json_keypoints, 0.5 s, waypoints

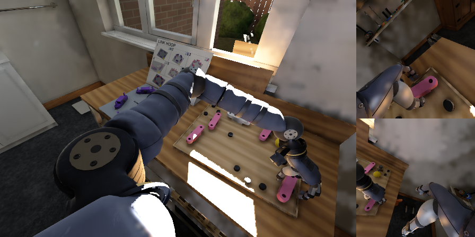R 500 -97 1061, 0 0 -100, 100 0 0, 96, tips 15 -12 123, 21 106 124, 4 106 125, -13 107 122, -28 104 102. L 529 28 770, 0 -1 -100, -19 98 -1, 53, tips 15 -13 124, 24 -82 126, 6 -81 126, -10 -40 66, -22 -39 59. Head 56 43. Camera 97 68 1282, 41 60 -68, 83 -56 0
{"right": {"points": [500.0, -97.4, 1181.0, 441.8, -97.3, 1061.0, 557.8, -97.4, 1060.9], "thumb": [14.9, -12.0, 123.1], "index": [21.1, 105.6, 124.2], "middle": [3.9, 106.3, 125.3], "ring": [-12.5, 106.7, 121.6], "little": [-28.1, 104.4, 102.2]}, "left": {"points": [529.0, 28.6, 890.4, 522.1, 64.0, 770.2, 536.1, -8.1, 770.6], "thumb": [15.0, -13.1, 124.3], "index": [24.1, -81.8, 125.7], "middle": [6.2, -81.2, 125.6], "ring": [-9.9, -39.9, 65.8], "little": [-21.6, -39.0, 59.3]}, "head": [0.974, 0.754]}

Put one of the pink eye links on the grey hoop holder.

{"right": {"points": [500.2, -97.0, 1181.0, 442.0, -96.9, 1061.1, 558.0, -97.0, 1060.9]}, "left": {"points": [529.4, 28.6, 878.0, 524.3, 56.0, 758.0, 535.1, 0.8, 758.1], "thumb": [15.1, -20.4, 124.3], "index": [24.1, -71.3, 125.7], "middle": [6.2, -70.1, 125.6], "ring": [-10.0, -39.8, 65.7], "little": [-21.4, -39.0, 59.3]}, "head": [0.971, 0.755]}
